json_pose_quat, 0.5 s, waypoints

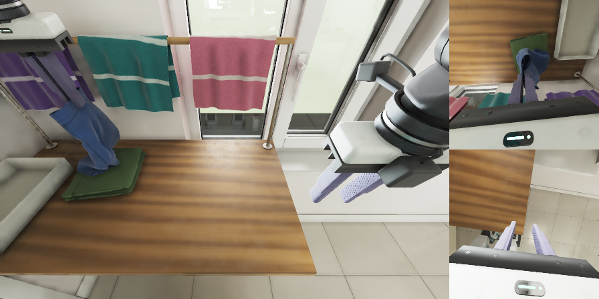R 334 -201 192, 17 0 -98, 0 -100 0, 46. L 535 361 281, 16 1 -99, -10 100 0, 6. Base. Head 0 42. Camera 154 0 468, 74 0 -67, 0 -100 0
{"right": {"position": [0.334, -0.201, 0.192], "rotation": [0.001, 0.996, 0.000, 0.087], "gripper": 0.046}, "left": {"position": [0.535, 0.361, 0.281], "rotation": [0.079, -0.050, 0.996, 0.002], "gripper": 0.006}, "base": [0.000, 0.000, 0.000], "head": [0.000, 0.734]}

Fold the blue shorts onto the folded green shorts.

{"left": {"position": [0.535, 0.313, 0.238], "rotation": [0.054, -0.052, 0.996, 0.038], "gripper": 0.007}, "head": [-0.002, 0.733]}
